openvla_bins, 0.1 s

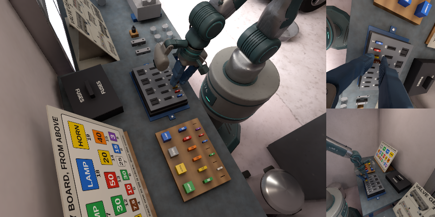R 43 -100 714, -30 55 78, -87 17 -46, 18. Camera 1524, 7 -48 -88

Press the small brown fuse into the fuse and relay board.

126 126 132 128 128 128 38
